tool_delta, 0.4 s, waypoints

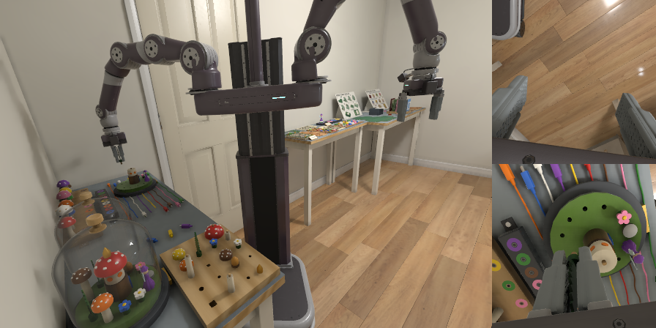R -622 267 998, 1 100 -1, 87 -1 48, 13. L 581 141 772, 0 100 0, 100 0 -8, 94. Base. Camera 1199, -3 32 95, 100 8 0

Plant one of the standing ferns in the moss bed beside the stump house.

R518495562500501500497 L500500500500500500500 B500500500
